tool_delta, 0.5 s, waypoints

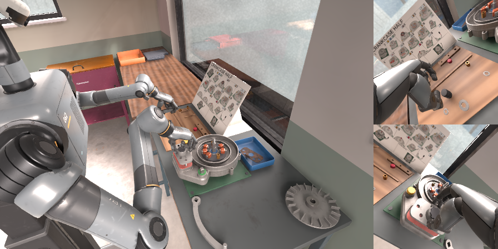R -60 563 624, -2 100 1, 94 2 34, 41, tips 17 18 123, 26 75 125, 6 76 125, -14 43 56. L -151 596 962, -1 100 0, -97 -1 -23, 14, tips 17 -25 108, 26 -67 109, 6 -44 75, -13 -40 67. Base. Camera 702, -5 58 82, 100 8 0

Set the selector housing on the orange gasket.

R501499506500500501471t502520496i499489498m500489497r500500500 L499500499500500500501t500500500i500500500m500500500r500500499 B500500500
